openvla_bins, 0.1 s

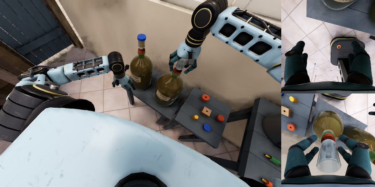R 191 -130 464, 0 43 90, -98 -20 9, 52, tips 18 -34 131, 19 35 131, -19 34 131, -19 -34 131. L -110 -42 617, 0 45 89, 91 37 -19, 112, tips 19 66 131, 19 -66 131, -19 -66 131, -19 66 131. Base. Camera 653, 0 -45 -89

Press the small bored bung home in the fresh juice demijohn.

128 128 128 128 128 128 119 128 128 128 128 128 128 128 128 128 128 128 128 128 128 128 128 128 128 255 128 128 128 128 128 128 128 128 128 128 128 128 128 128 128
